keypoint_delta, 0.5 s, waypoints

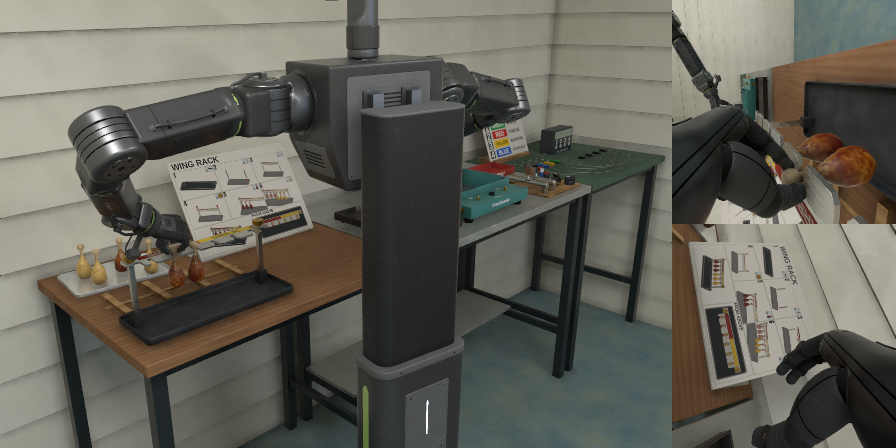R 71 474 1855, -29 82 49, -93 -37 7, 50, tips 12 8 105, 20 71 105, 5 70 105, -8 34 55, -18 33 50. L -370 501 1330, -22 74 64, -94 2 -34, 7, tips 13 -25 104, 13 -50 105, 6 -38 52, -9 -35 47, -18 -35 43. Base. Camera 1534, -1 32 95, 100 2 0

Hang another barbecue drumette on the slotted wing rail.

R499500500497499501505502500t500500500i500500500m500500500r500500499l500500500 L500500500495501499504500502t501504500i500497500m500500500r500500500l500500500 B500500500
